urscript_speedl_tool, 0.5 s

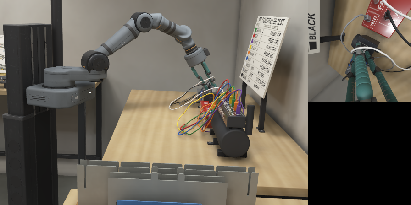R 303 369 1941, 53 85 2, -38 26 -89, 38. Base. Camera 1347, 1 23 97, 100 -3 0

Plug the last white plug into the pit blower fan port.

speedl(in_tool([-0.032, 0.012, -0.168, 0.00, 0.00, 0.00]), a=5)
rq_move(136)
set_base([0.000, 0.000, 0.000])
